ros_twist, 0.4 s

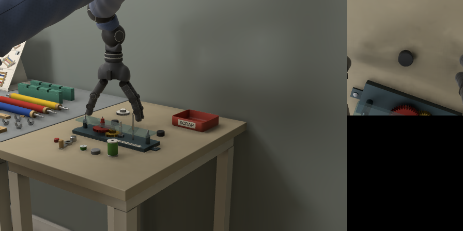R 787 -2 44, -1 0 -100, 48 -88 0, 152, tips 0 -92 177, 15 90 178, -15 90 178. Base. Camera -244 -1187 506, 72 64 -29, 67 -74 2

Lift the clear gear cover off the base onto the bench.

twist: {linear: {x: -0.049, y: -0.059, z: 0.079}, angular: {x: 0.00, y: 0.00, z: -1.03}}
gripper: {position: 0.124}
thumb: {thumb_x: 0.000, thumb_y: 0.033, thumb_z: 0.000}
index: {index_x: 0.000, index_y: -0.041, index_z: 0.000}
middle: {middle_x: 0.000, middle_y: -0.043, middle_z: 0.000}
cmd_vel: {linear: {x: 0.000, y: 0.000}, angular: {z: -0.002}}
